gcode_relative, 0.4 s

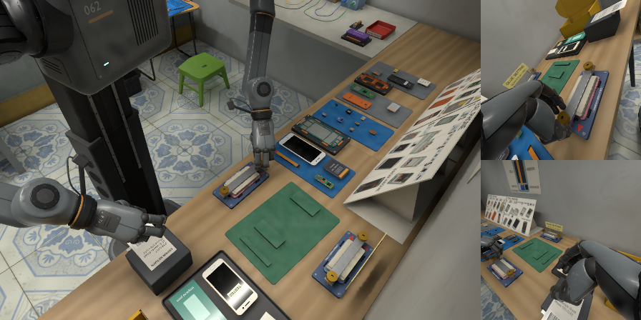R 321 -215 202, -5 58 -82, 100 7 0, 34, tips 17 21 123, 26 72 124, 6 72 125, -13 40 67. L 376 177 58, 1 -2 -100, -69 72 -3, 31, tips 17 -23 123, 26 -70 125, 6 -71 125, -13 -40 67. Base. Camera 682 -429 819, -35 57 -75, 84 54 2

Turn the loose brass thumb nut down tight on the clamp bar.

T1 G91 G1 X0.0 Y0.0 Z0.0 A0.0 B0.0 C0.0 S34.6
T2 G91 G1 X1.1 Y0.2 Z-0.6 A-0.1 B-0.3 C46.9 S31.1
